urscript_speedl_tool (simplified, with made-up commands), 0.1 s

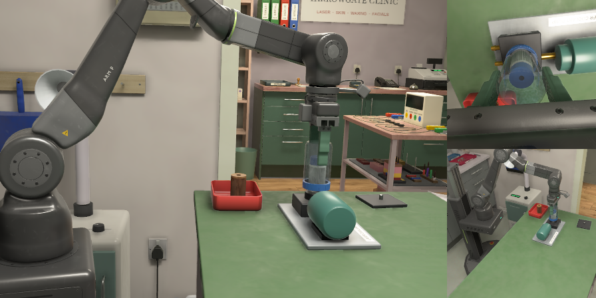R 211 218 1079, 0 100 -1, 9 -1 -100, 58. Camera 352, 1 19 98, 100 -3 0

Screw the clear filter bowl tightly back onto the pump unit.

speedl(in_tool([-0.001, 0.000, 0.049, 0.00, 0.00, 0.00]), a=5)
rq_move(137)
